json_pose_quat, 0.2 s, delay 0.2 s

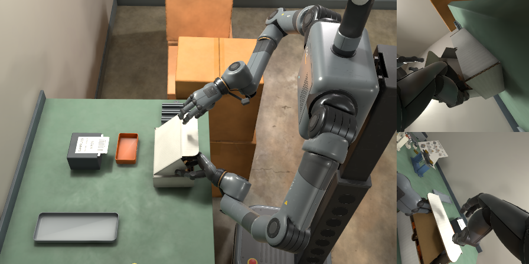R 467 -15 219, 50 11 -86, 57 70 43, 55, tips 17 11 123, 27 82 124, 6 83 124, -13 40 67. L 489 119 97, 98 20 -9, -21 97 -8, 0, tips 17 -34 123, 24 -48 124, 6 -52 123, -13 -55 120. Base. Camera 346 978 1332, 6 -64 -77, -99 -13 3
{"right": {"position": [0.467, -0.015, 0.219], "rotation": [0.222, 0.355, 0.895, 0.151], "gripper": 0.055, "thumb": [0.017, 0.011, 0.123], "index": [0.027, 0.082, 0.124], "middle": [0.006, 0.083, 0.124], "ring": [-0.013, 0.040, 0.067]}, "left": {"position": [0.489, 0.119, 0.097], "rotation": [0.674, -0.106, 0.730, 0.041], "gripper": 0.000, "thumb": [0.017, -0.034, 0.123], "index": [0.024, -0.048, 0.124], "middle": [0.006, -0.052, 0.123], "ring": [-0.013, -0.055, 0.120]}, "base": [0.000, 0.000, 0.000]}

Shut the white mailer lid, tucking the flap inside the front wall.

{"right": {"position": [0.487, 0.000, 0.220], "rotation": [0.123, 0.453, 0.879, 0.086], "index": [0.027, 0.083, 0.124], "ring": [-0.013, 0.040, 0.066]}, "left": {"position": [0.489, 0.120, 0.093], "rotation": [0.671, -0.103, 0.733, 0.044], "thumb": [0.019, -0.047, 0.119], "index": [0.023, -0.031, 0.116], "middle": [0.006, -0.050, 0.122]}}
